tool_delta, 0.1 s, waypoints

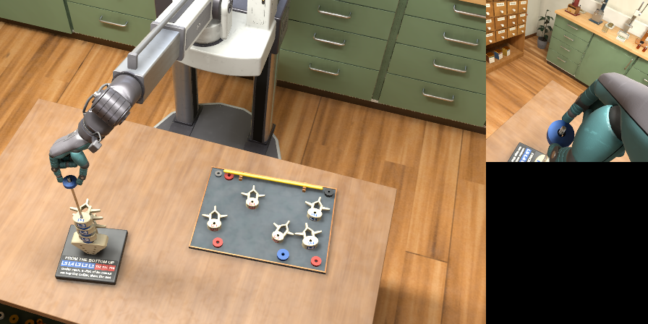R -388 1248 870, -4 94 -33, -99 0 11, 13, tips 15 23 122, 15 69 123, 7 34 78, -9 29 70, -17 31 62. Base. Camera 1615, 2 80 60, 100 -3 0

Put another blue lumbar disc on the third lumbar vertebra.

R494501517499501499487t501506499i501494499m500500499r500500499l501500501 B500500500
